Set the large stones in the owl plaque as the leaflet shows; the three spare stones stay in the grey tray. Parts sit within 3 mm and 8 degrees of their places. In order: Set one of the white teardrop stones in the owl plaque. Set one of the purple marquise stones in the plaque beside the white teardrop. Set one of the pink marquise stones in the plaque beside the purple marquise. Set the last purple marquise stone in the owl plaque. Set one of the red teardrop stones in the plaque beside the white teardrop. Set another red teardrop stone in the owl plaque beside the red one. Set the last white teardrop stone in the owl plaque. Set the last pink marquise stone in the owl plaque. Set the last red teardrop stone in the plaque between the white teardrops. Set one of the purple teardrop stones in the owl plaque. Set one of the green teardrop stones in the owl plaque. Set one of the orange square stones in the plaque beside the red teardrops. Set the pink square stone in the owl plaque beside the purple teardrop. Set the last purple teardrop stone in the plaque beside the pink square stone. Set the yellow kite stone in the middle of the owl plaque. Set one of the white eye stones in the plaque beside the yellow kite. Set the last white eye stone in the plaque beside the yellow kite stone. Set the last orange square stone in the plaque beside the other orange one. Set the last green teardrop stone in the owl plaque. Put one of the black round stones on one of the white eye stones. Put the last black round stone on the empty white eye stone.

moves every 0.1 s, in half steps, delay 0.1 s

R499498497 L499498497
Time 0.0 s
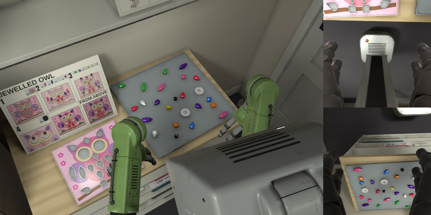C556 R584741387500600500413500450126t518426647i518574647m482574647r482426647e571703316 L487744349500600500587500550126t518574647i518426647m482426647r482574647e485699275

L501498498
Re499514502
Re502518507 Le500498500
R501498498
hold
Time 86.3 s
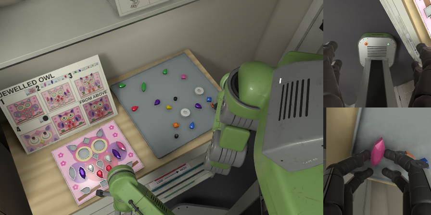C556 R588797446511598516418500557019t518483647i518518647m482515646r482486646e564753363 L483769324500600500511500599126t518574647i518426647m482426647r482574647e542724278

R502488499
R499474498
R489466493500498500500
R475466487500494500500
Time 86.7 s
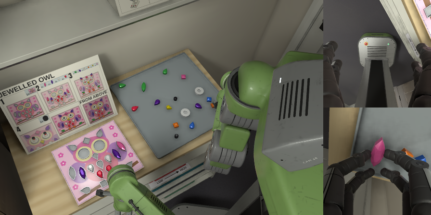C556 R587793445511598516417500556018t518484647i518518647m482513645r482488645e564753363 L483769324500600500511500599126t518574647i518426647m482426647r482574647e542724278

R452474475500488500500
R429482466500484500500
R404492455500478500500
R387496447500474500500
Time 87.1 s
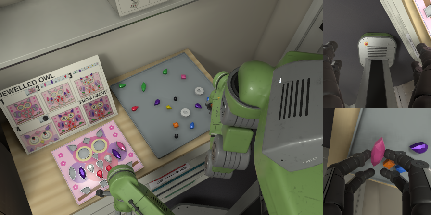C556 R573789439510598518411500546018t518484647i518518647m482513645r482488645e565752355 L483769324500600500511500599126t518574647i518426647m482426647r482574647e542724278

R379500442500472500500
R378500440499472503500
R377500442499472503500
R378500444499472503500
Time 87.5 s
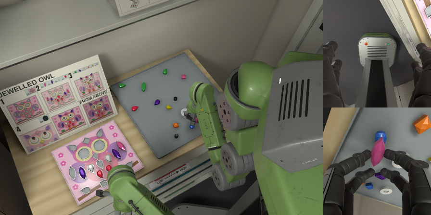C556 R547789427507598519404502528018t518484647i518518647m482513645r482488645e574750348 L483769324500600500511500599126t518574647i518426647m482426647r482574647e542724278

R377502442499472503500
R376502440499472504500
R375500441499472504500
R375500441497472503500
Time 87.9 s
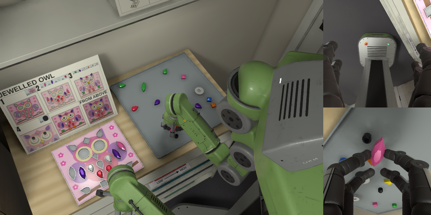C556 R521789415503598521400501508018t518484647i518518647m482513645r482488645e578751357 L483769324500600500511500599126t518574647i518426647m482426647r482574647e542724278

R375498441497472503500
R375498441499472503500
R375498441499472503500
R376498440499472503500
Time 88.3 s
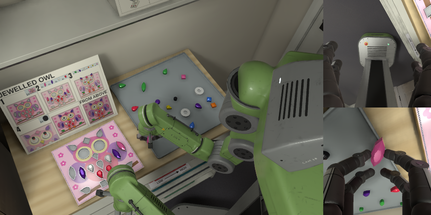C556 R495789403499598521401502488018t518484647i518518647m482513645r482488645e565752367 L483769324500600500511500599126t518574647i518426647m482426647r482574647e542724278

R376498438497472503500
R376498438497472503500
R375498441499472503500
R376498440499472503500
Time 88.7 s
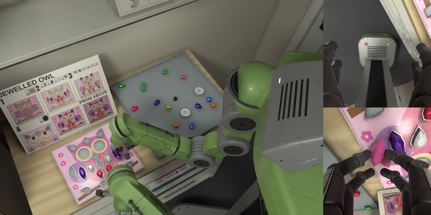C556 R469790390495598520405502469018t518484647i518518647m482513645r482488645e545750369 L483769324500600500511500599126t518574647i518426647m482426647r482574647e542724278

R376496440499472503500
R376496440499470503500
R376496440499470503500
R379496442497472503500
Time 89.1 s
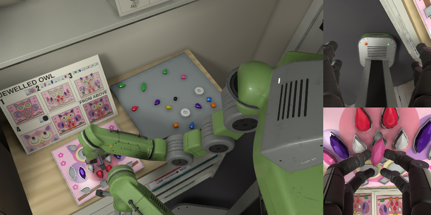C556 R443790377492598518414502450018t518484647i518518647m482513645r482488645e523743366 L483769324500600500511500599126t518574647i518426647m482426647r482574647e542724278

R393496447497476505500
R413496456499480504500
R440500470499486503500
R463504482499492503500
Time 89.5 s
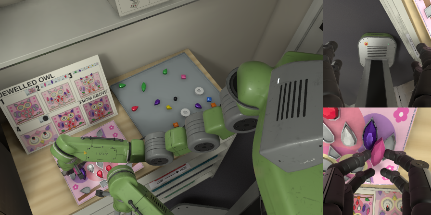C556 R424790368489598516422502438018t518484647i518518647m482513645r482488645e508732363 L483769324500600500511500599126t518574647i518426647m482426647r482574647e542724278

R483506493
R496506499499498503500
R501504502
R503502501
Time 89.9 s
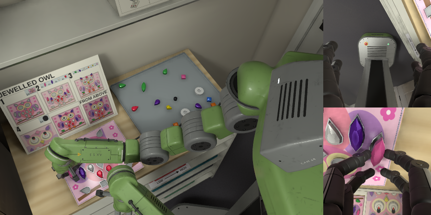C556 R421792367488598516423501437018t518484647i518518647m482513645r482488645e506731363 L483769324500600500511500599126t518574647i518426647m482426647r482574647e542724278

hold
hold
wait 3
R503498503
hold
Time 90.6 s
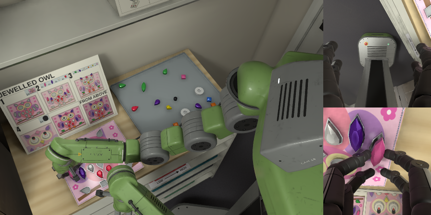C556 R421792367488598515423501437018t518484647i518518647m482513645r482488645e506731363 L483769324500600500511500599126t518574647i518426647m482426647r482574647e542724278

hold
hold
R503504501500504500500
R503512501500508500500
R503514501
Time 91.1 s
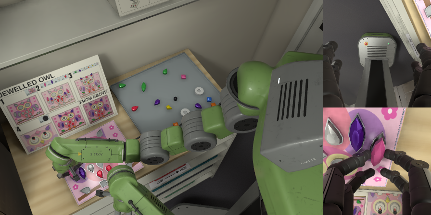C556 R422793368489598516421501439018t518484647i518518647m482513645r482488645e506731363 L483769324500600500511500599126t518574647i518426647m482426647r482574647e542724278

R502512499
R504506499
R502500499501500502500
hold
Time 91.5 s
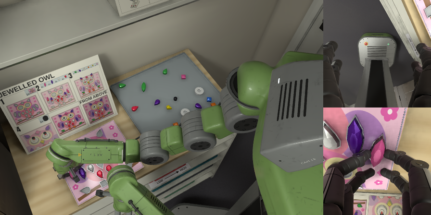C556 R422795368488598516420500439018t518484647i518518647m482513645r482488645e506731363 L483769324500600500511500599126t518574647i518426647m482426647r482574647e542724278

hold
R504498499
hold
R503500497
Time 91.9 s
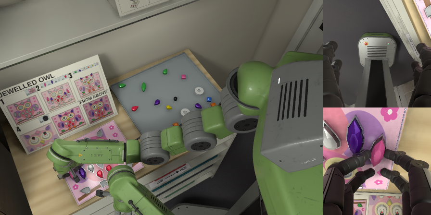C556 R422795368488598516420500439018t518484647i518518647m482513645r482488645e506732363 L483769324500600500511500599126t518574647i518426647m482426647r482574647e542724278

hold
hold
hold
hold
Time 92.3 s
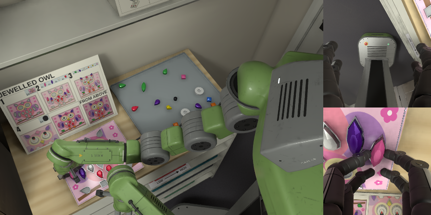C556 R422795367488598516420500439018t518484647i518518647m482513645r482488645e506732363 L483769324500600500511500599126t518574647i518426647m482426647r482574647e542724278

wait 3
Rt500502499i500498500
Rt500499500i500499500
Ri500501500m500501500r500499500
Rt500498500i500502500m500502500r500498500
